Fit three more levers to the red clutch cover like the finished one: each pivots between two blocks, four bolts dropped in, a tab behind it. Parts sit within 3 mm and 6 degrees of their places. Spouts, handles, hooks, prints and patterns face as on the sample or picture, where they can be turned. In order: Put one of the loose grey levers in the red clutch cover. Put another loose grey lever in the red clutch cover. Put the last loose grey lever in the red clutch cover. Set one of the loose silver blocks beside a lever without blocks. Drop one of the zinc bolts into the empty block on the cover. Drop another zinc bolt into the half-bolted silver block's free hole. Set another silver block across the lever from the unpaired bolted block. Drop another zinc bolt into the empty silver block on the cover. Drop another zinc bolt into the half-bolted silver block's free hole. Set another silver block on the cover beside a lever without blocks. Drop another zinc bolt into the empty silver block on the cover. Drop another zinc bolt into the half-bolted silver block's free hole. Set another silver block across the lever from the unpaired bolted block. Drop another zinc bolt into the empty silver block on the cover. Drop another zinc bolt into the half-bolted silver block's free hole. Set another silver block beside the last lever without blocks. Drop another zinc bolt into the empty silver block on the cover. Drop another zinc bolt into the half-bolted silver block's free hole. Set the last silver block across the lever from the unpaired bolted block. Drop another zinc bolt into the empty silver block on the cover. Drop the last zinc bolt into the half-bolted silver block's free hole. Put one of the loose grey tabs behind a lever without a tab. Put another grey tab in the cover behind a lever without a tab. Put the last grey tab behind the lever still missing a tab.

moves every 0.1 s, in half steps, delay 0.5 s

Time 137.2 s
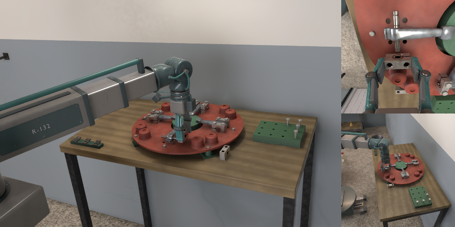C523 R499642531500600500545500589049e478586516

R470500515
R474500513
R480500511
hold
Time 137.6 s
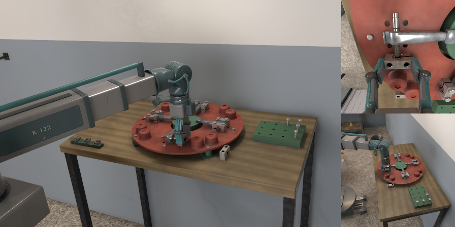C523 R498645531500600500545500589049e478589516

hold
hold
hold
R500500500500500500510
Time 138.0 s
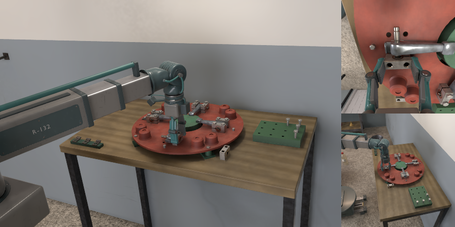C523 R493645533500600500545500590049e474589518

hold
hold
hold
hold
hold
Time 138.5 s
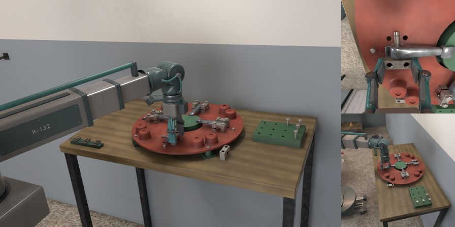C523 R492645534500600500545500589049e473589518

hold
hold
R500480500
R502460501500498500464
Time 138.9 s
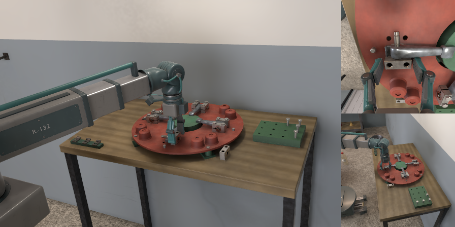C523 R492645534500600500545500589059e473589519

R519450504500492500500
R543454506500482500500
R587470514500464500500
R629486522500446500500
R659494528500430500500
R676498531500422500500
R682500530498418499500
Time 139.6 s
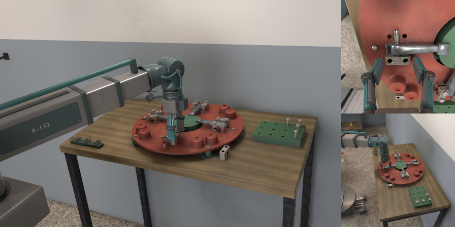C523 R493640534500600500544500590057e473585519

R682500530498416499500
R685500529500416500500
R684500531500416500500
R684500531501416498500
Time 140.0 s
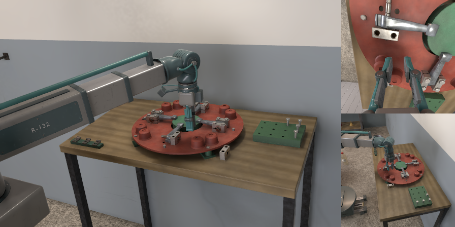C523 R509637537500600500522500598023e488582522

R684500531501414498500
R682500530501414498500
R682502530501416498500
R671502528500424500500
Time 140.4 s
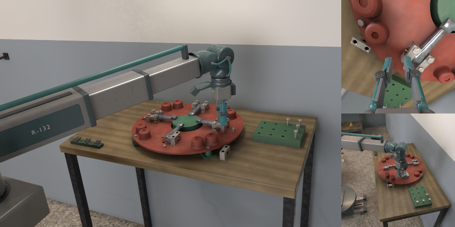C523 R536637542500600500478500598023e515581529

R654506525500434500500
R613514517500452500500
R570522511501470498500
R534520506
